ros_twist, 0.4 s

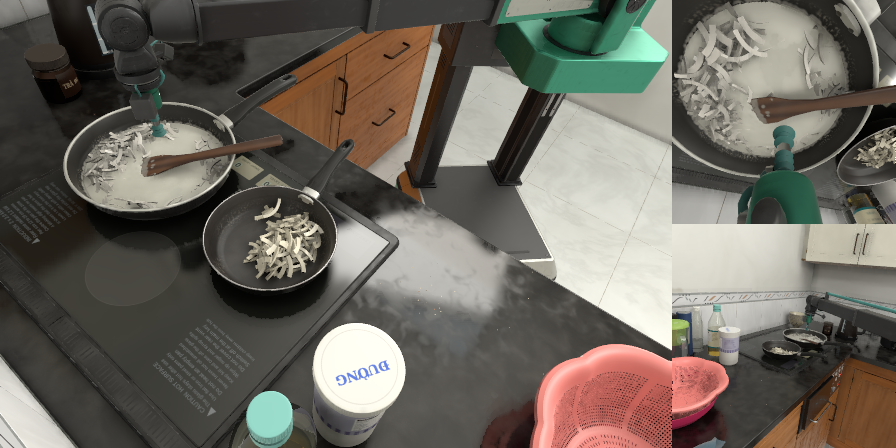R 358 -941 95, 7 6 -100, 2 100 6, 40. Camera 1005 -744 612, -63 14 -77, 12 99 8

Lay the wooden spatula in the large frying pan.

twist: {linear: {x: -0.009, y: 0.035, z: 0.079}, angular: {x: -0.96, y: -0.22, z: -0.04}}
gripper: {position: 0.040}
